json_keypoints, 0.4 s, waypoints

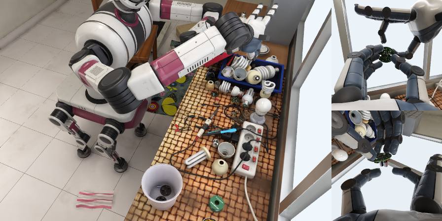R 779 -51 382, 35 79 -50, -8 55 83, 23, tips 0 -21 129, 23 98 133, 0 19 131, -23 99 132. L 737 -44 357, 91 -21 37, -18 -98 -12, 25, tips 0 18 144, 23 -16 145, 0 -24 147, -23 -16 145. Camera 750 -806 844, -24 60 -76, 93 37 0
{"right": {"points": [737.1, -145.9, 441.6, 781.0, -62.7, 364.1, 777.7, -38.9, 399.6], "thumb": [0.0, -21.5, 128.7], "index": [23.0, 97.9, 133.3], "middle": [0.0, 19.1, 130.7], "ring": [-23.0, 99.1, 132.3]}, "left": {"points": [628.8, -18.8, 312.9, 733.5, -65.7, 354.5, 741.4, -22.1, 359.8], "thumb": [0.0, 18.1, 143.6], "index": [23.0, -16.0, 144.8], "middle": [0.0, -24.2, 147.1], "ring": [-23.0, -16.5, 145.0]}}

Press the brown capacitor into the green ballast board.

{"right": {"points": [742.9, -152.4, 422.7, 786.8, -69.2, 345.3, 783.6, -45.4, 380.7], "thumb": [0.0, -21.2, 128.7], "index": [23.0, 102.7, 128.7], "middle": [0.0, 19.2, 130.6], "ring": [-23.0, 102.9, 128.5]}, "left": {"points": [628.7, -18.8, 313.0, 734.7, -58.6, 355.5, 740.1, -29.3, 359.1], "thumb": [0.0, 14.0, 142.3], "index": [23.0, -16.2, 144.8], "middle": [0.0, -17.2, 145.2], "ring": [-23.0, -16.6, 145.0]}}
